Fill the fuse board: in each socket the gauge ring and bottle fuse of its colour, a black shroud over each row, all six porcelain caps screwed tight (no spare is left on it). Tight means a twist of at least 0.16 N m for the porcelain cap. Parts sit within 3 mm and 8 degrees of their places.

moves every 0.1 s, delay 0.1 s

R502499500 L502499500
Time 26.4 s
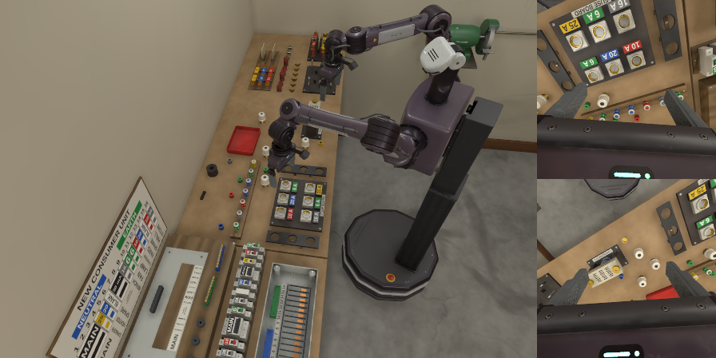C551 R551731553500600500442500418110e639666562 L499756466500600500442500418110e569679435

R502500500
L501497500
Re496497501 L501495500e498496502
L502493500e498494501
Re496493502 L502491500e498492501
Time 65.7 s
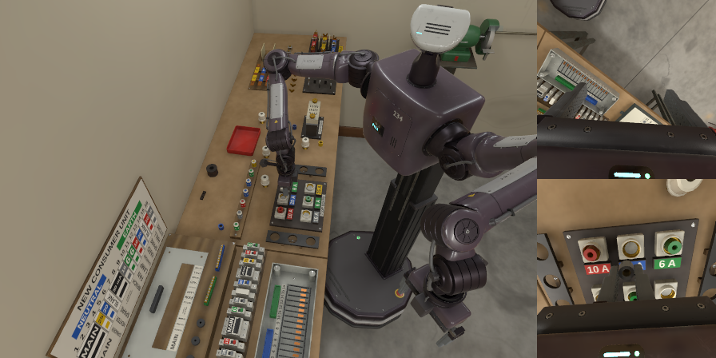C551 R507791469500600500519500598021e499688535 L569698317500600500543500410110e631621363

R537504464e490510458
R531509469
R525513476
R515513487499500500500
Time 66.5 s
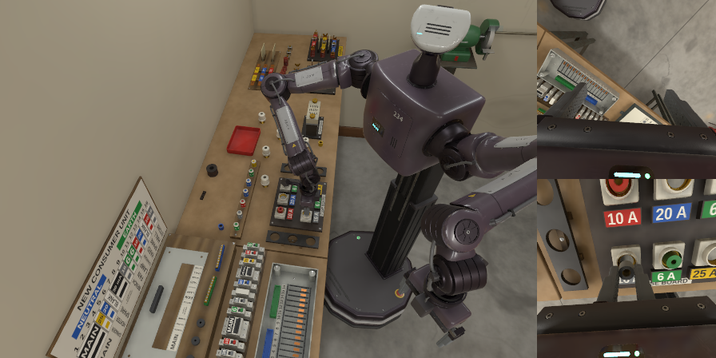C551 R522798455500600500519500598021e497696516 L569698317500600500543500409110e631621363

hold
hold
hold
R500500502
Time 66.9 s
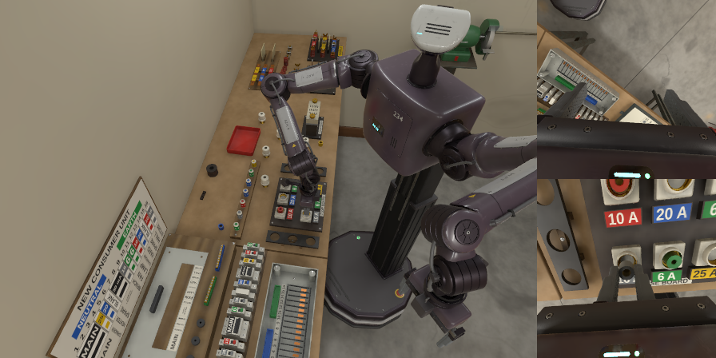C551 R522798454500600500519500598021e497696516 L569699317500600500543500410110e631621363

R500500503
hold
hold
hold
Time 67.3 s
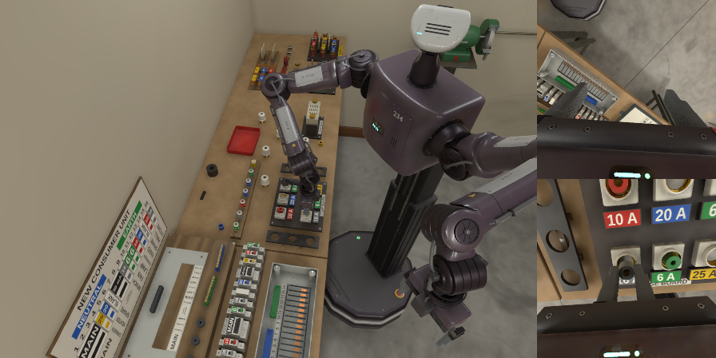C551 R522798455500600500519500598021e497696517 L569698317500600500543500409110e631621363

R500502501
R500505501
R500508502
R500509502
R501508501
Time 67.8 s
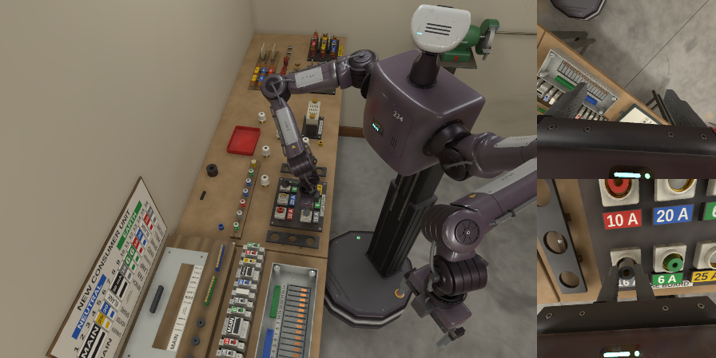C551 R522800455500600500519500598021e497697516 L569699317500600500543500410110e631621363

R501505501
hold
R500500501
hold
hold
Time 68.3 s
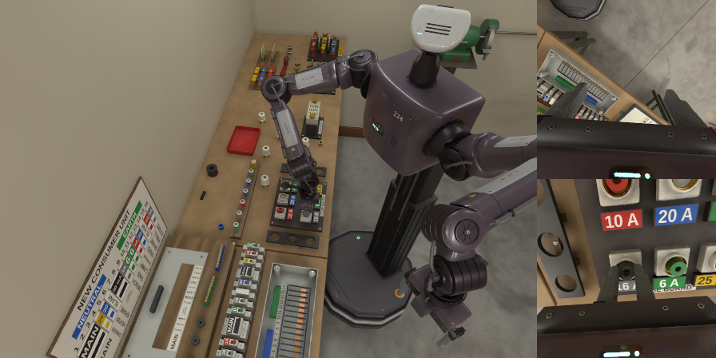C551 R522803455500600500519500598021e498698516 L569698317500600500543500410110e631621363

R500500501500500500513
hold
hold
hold
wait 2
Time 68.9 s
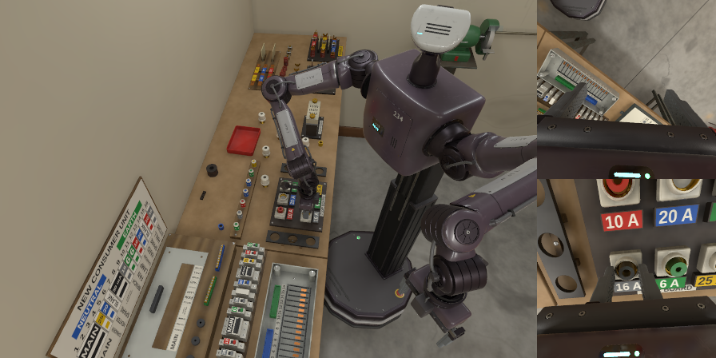C551 R522803455500600500519500598034e498698516 L569699317500600500543500410110e631621363

R501497501
R501493501
R501489507
R501485516
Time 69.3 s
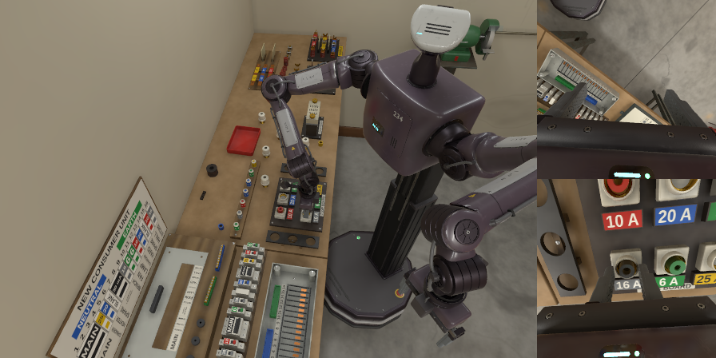C551 R522801455500600500519500598034e497698516 L569698317500600500543500410110e631621363

R500485530500500499500
R500490544
R500496554499500498500
R500498557499500498500e519487558
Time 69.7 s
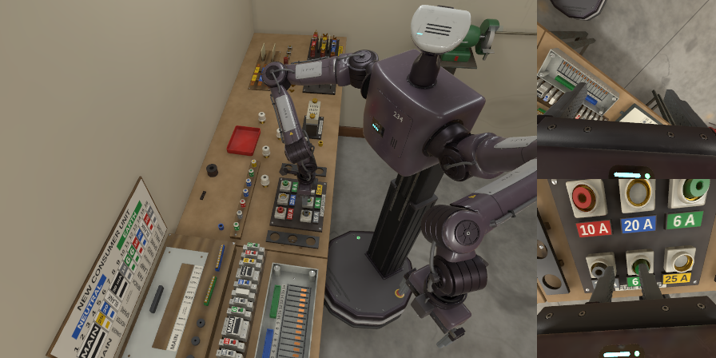C551 R521796469501600500518500598034e498693529 L569699317500600500543500409110e631621363

R501499558499500498500e525484556
R501500556500500497500
R501501556500500497500
R500501556500500498500
